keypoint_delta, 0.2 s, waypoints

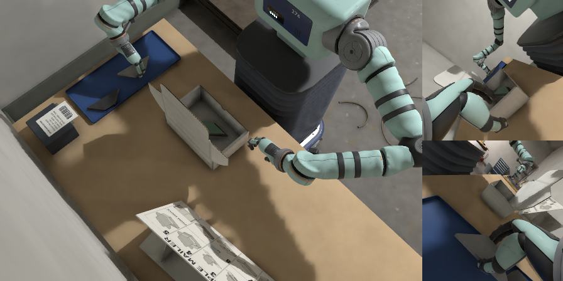R -250 1342 865, 1 100 -2, 60 -2 -80, 40, tips 13 11 104, 17 64 106, 3 64 105. L 156 1241 509, -19 97 17, 71 26 -66, 40, tips 12 -13 105, 17 -66 105, 3 -65 105. Base. Camera 2194, 1 92 40, 100 -1 0

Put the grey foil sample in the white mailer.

R533476488517500493482501506t501513498i500492499m500494499 L501500500502501498496498503t500500500i500500500m500499500 B500500500
